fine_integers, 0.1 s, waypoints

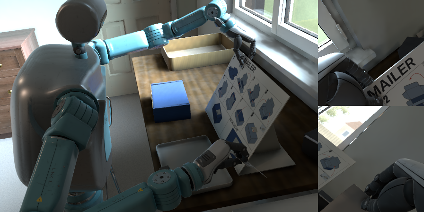R 512 -365 935, 78 25 -57, 55 17 82, 0, tips 15 44 124, 22 54 124, 4 54 125. L 707 71 1002, -9 -29 -95, -98 21 3, 0, tips 15 -37 124, 22 -53 125, 5 -48 123. Base. Camera 269 -925 1457, 8 86 -50, 98 -16 -10
51158,-36487,93543,14099,19256,10000,0,1483,4381,12356,2188,5366,12413,403,5433,12507,70688,7138,100153,18127,-22312,2435,0,1547,-3730,12377,2204,-5269,12524,461,-4850,12350,0,0,0

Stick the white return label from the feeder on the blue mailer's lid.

51156,-36499,93544,14196,19188,9944,0,1577,5821,11756,2045,4245,11885,503,4633,12007,70686,6024,100053,18078,-22393,2491,29,945,-5218,11752,1991,-3979,11937,459,-4403,12109,-19,47,1
